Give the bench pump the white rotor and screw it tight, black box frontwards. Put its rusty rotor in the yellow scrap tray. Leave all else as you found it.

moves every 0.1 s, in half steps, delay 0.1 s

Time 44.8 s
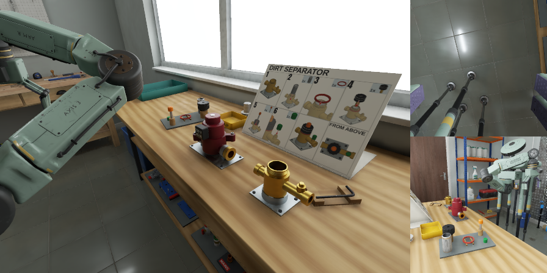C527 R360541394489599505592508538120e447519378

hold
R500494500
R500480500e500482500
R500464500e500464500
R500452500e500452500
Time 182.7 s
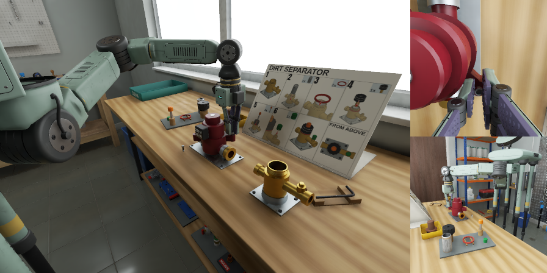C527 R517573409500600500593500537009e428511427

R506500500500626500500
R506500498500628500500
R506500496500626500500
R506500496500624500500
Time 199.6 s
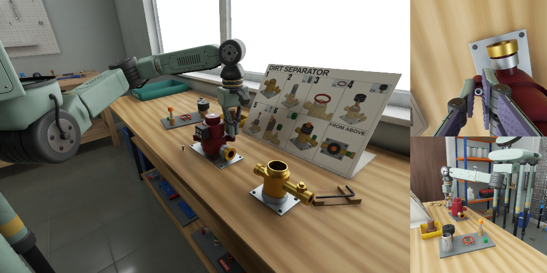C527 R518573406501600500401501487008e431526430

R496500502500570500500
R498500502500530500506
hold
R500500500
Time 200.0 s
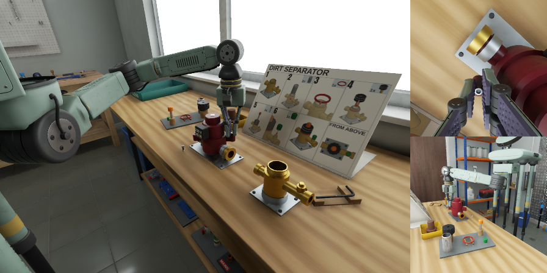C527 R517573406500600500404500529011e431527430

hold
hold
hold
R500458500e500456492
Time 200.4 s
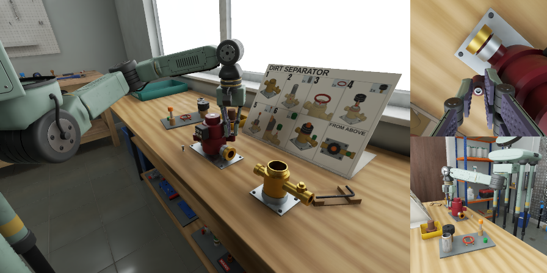C527 R517573406500600500404500528014e431527430

R500418500e501430486
R498394500
R488402501500496500500
R455432514500480500500
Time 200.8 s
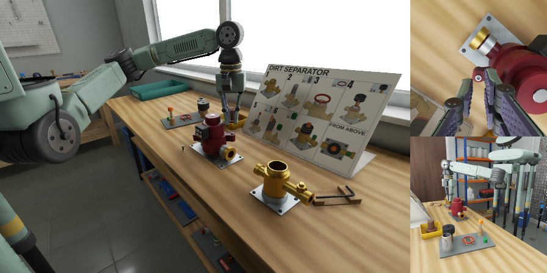C527 R517557406500600500404501528014e430514427

R416460525500464500503
R392484532500456502503
R386494534500454502500
R384502532500452502500
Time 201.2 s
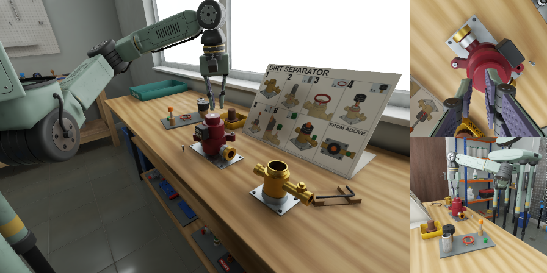C527 R500549411500600500400500504017e411511428

R386508532498454500500
R394520530498458500500
R406540527498462502500
R441564517500474502500
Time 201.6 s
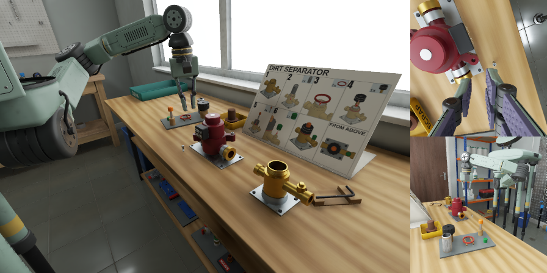C527 R477552416501600500404501473017e387514425

R473584509500488502500
R494594502
R500594500
R500594500
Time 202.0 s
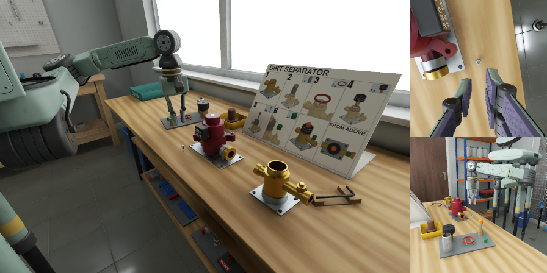C527 R472569418500600500406500465017e382523426

R500588500
R500554500
R500522500
hold
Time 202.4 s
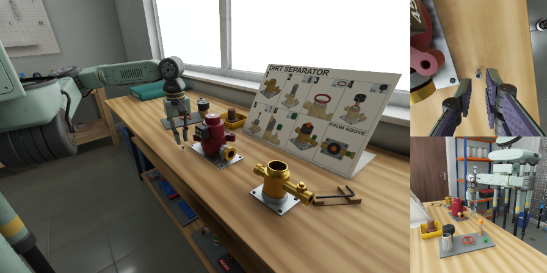C527 R472584418500600500406500465017e382529427

hold
R500510500
R500520500
R500524500
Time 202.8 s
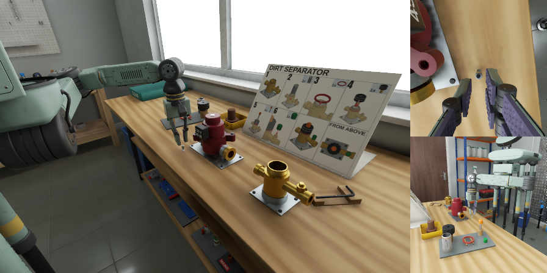C527 R471585418500600500406500465017e382529427

R500520500
R500514498
hold
R500500500
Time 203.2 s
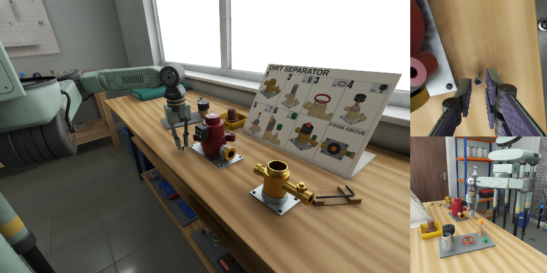C527 R472589418500600500406500465017e382531427

R500500500500500500490
hold
hold
hold
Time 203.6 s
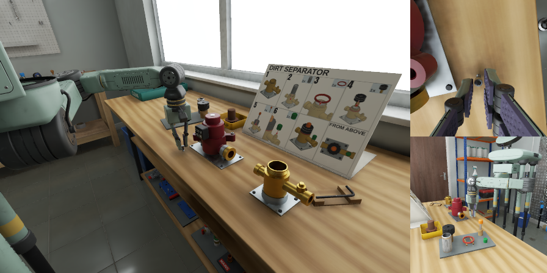C527 R472589418500600500406500465010e382531427

hold
hold
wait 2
R500464500
R500428500
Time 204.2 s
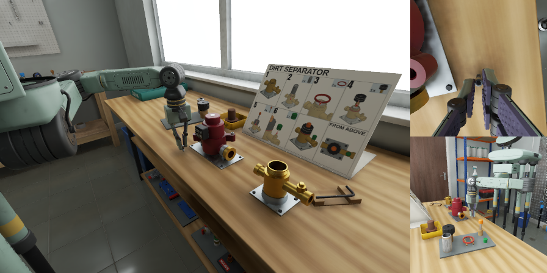C527 R471588418500600500406500465009e382530427

R500410500
R502416500500492500500
R518434495500462500500
R537456488500428500500
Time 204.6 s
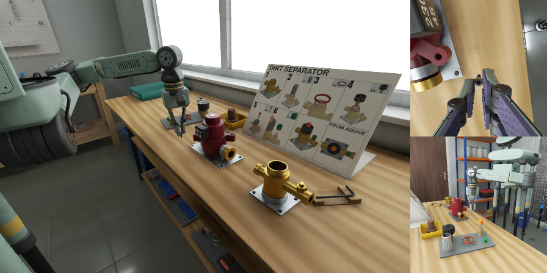C527 R472571418500600500408500461009e383520426

R549478483500406500500
R549494483500400500500
R541506486500418500500
R529512492500442500500
